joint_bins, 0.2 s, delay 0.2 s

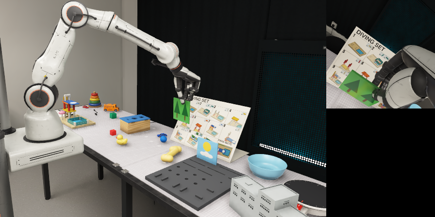R joints 28 18 97 28 36 -63, 691 -229 291, 9 1 -100, 100 -1 9, 1, tips 21 54 176, 34 77 178, 9 76 178, -14 60 79, -31 60 72. Torso joints 518. Base. Camera -312 -1126 587, 67 70 -25, 73 -68 3

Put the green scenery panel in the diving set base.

110 119 140 117 114 158 0 128 128 128 128 128 128 128 127 127 128 128 128 128 128 128 128 128 128 128
